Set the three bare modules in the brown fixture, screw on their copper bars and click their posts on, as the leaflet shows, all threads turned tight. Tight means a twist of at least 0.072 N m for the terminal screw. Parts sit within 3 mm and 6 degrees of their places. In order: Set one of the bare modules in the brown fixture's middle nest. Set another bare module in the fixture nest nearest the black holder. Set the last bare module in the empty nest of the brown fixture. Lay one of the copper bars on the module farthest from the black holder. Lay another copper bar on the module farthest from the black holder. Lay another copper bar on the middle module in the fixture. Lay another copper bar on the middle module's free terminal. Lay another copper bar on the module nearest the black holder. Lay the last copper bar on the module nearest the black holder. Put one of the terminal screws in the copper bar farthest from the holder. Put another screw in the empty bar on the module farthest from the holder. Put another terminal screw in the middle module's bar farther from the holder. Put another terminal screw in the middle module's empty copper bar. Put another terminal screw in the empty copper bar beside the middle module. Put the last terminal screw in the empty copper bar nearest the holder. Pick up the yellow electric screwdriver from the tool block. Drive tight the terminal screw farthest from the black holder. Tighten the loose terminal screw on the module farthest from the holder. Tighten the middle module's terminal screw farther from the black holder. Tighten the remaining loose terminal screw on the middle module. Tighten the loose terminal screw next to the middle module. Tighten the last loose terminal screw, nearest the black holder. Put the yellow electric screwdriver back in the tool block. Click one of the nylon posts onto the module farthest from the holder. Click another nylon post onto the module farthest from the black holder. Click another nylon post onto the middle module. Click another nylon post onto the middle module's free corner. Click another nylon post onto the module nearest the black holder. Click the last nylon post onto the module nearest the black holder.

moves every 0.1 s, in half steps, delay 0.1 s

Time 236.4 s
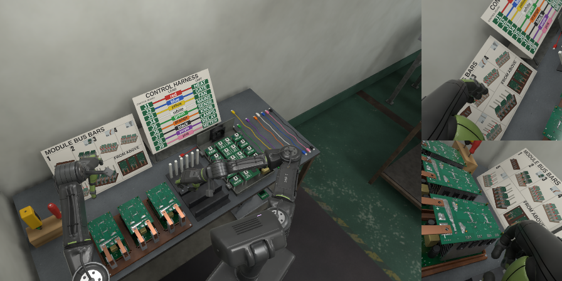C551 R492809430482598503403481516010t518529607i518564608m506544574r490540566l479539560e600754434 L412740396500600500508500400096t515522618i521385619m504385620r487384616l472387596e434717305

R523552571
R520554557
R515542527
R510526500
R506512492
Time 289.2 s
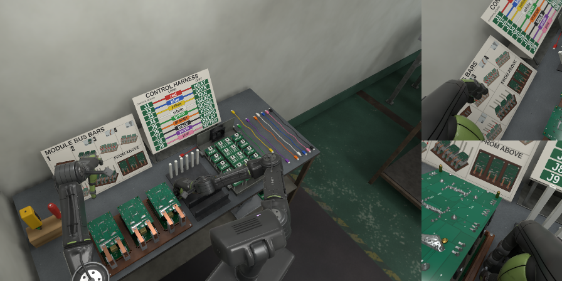C551 R478832431468594485437492577000t515536624i517552626m507544574r490541566l479539560e582770436 L412740396500600500508500400096t515522618i521385619m504385620r487384616l472387596e434717305

Rt500504499i500495499m500499499l500500499
Rt501505498i501493498m500500497r500500497l501500497
Ri501492498
Rt500504499i501494499m500500497
Rm500500497r500500497l500501498
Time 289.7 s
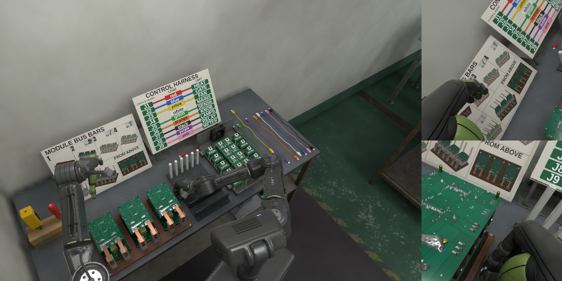C551 R478832431468594485437492577000t515537624i517551625m507544571r490541563l479539557e582770436 L412740397500600500508500400096t515522618i521385619m504385620r487384616l472387596e434717305

Ri501496499m500500497
hold
hold
R501494498
R501490498
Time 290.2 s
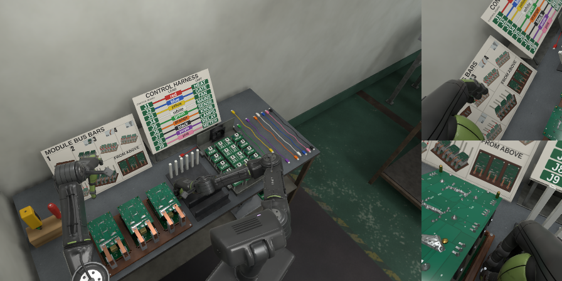C551 R478832431468594485437492577000t515536625i517551625m507544568r490541561l479540555e582770436 L412740396500600500508500400096t515522618i521385619m504385620r487384616l472387596e434717305

R500484498
R500480498
R501474498
R504468499
R504470499t501505498i500497499
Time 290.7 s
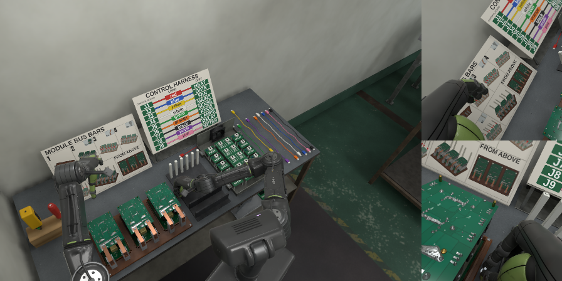C551 R478827431468594485437491577000t515536625i517551625m507544568r490541561l479540555e583768436 L412740396500600500508500400096t515522618i521385619m504385620r487384616l472387596e434717305

R504474499
hold
R501494498
hold
hold
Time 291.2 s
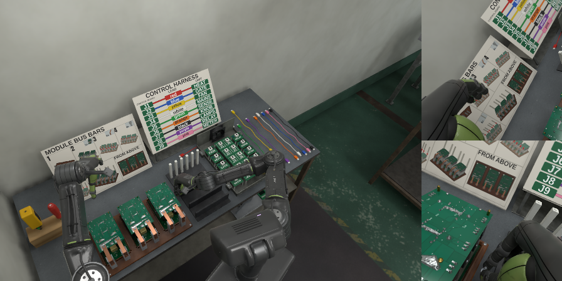C551 R479824431468594485437492577000t515537624i517551626m507544568r490541561l479540555e584767437 L412740396500600500508500400096t515522618i521385619m504385620r487384616l472387596e434717305

R500486498503500497500
R497474497504498493500
R495458495507498488500e475476508
R496446493510496483500e469468509
R496440493511496479500e463466509
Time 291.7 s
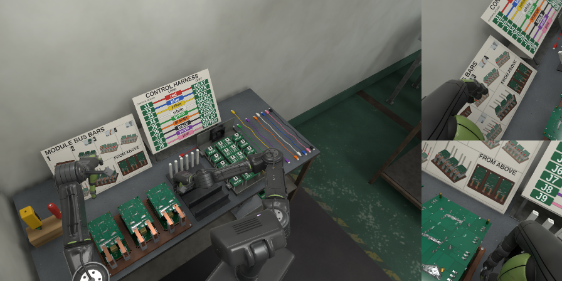C551 R478817431475596489436492576000t515537624i517551626m507544568r490541561l479540555e581764438 L412740397500600500508500400096t515522618i521385619m504385620r487384616l472387596e434717305

R494442493511496479500
R492450492513496478500
R489460488515494476500
R484472485516492473500
R481486482518492473500
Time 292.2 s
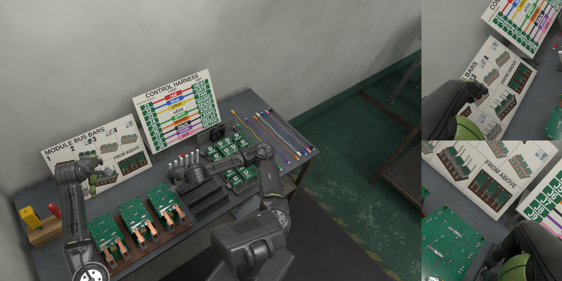C551 R477805430496600500431497573000t515537624i517551626m507544568r490541561l479540555e570756439 L412740396500600500508500400096t515522618i521385619m504385620r487384616l472387596e434717305

R479492482521492475500
R479496482521492475500
R481498482521492475500
R479496482519492475500
R479496482519492475500e434482481
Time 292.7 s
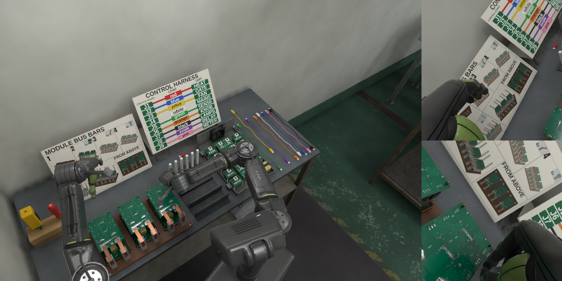C551 R472804426519596519426502567000t515537624i517551626m507544568r490541561l479540555e552752437 L412740396500600500508500400096t515522618i521385619m504385620r487384616l472387596e434717305

R481498482521492475500e435478476
R481498482521492475500
R482500484519492475500
R482498484517492475500
R484498485517492477500
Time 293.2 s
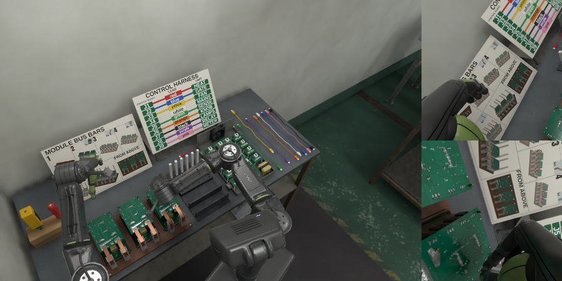C551 R467803423541583539422509562000t515537624i517551626m507544568r490541561l479540555e532748429 L412740396500600500508500400096t515522618i521385619m504385620r487384616l472387596e434717305

R489498488513494485500
R494498493508496490500
hold
hold
hold
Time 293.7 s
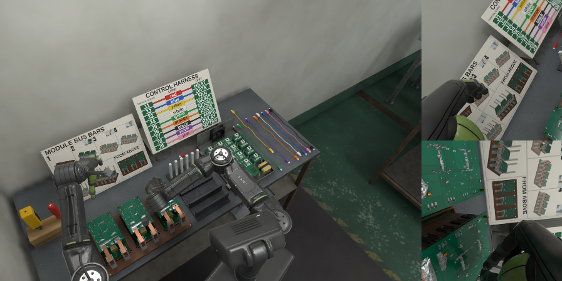C551 R465803422546576546421512560000t515537624i517551626m507544568r490541561l479540555e526747426 L412740396500600500508500400096t515522618i521385619m504385620r487384616l472387596e434717305

hold
hold
R502500500
hold
R504498499
hold
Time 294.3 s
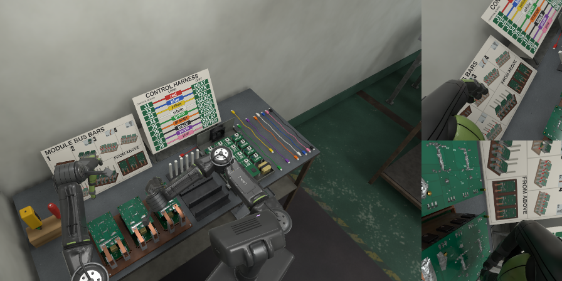C551 R465803422546576546421512560000t515537624i517551626m507544568r490541561l479540555e527747426 L412740396500600500508500400096t515522618i521385619m504385620r487384616l472387596e434717305

hold
R502504500
R502510501
R504512501
R504512501
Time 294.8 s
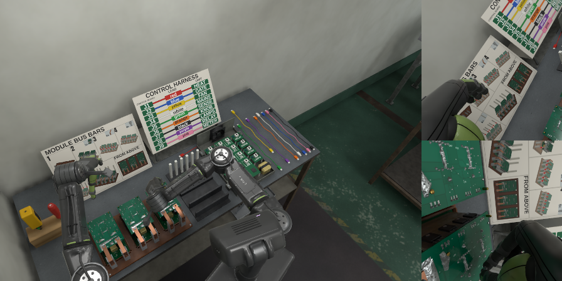C551 R466805422546576546421512560000t515537624i517551626m507544568r490541561l479540555e527748426 L412740396500600500508500400096t515522618i521385619m504385620r487384616l472387596e434717305

R502510500
R502506500
R501502498
hold
hold
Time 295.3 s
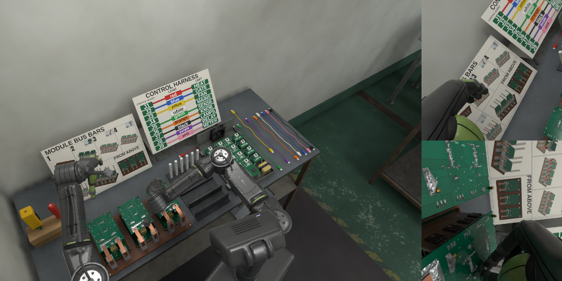C551 R466807422546576546421512560000t515537624i517551626m507544568r490541561l479540555e527749426 L412740396500600500508500400096t515522618i521385619m504385620r487384616l472387596e434717305

hold
R502500500
hold
hold
Rt501502499i500498499
Rt500501500i500499500
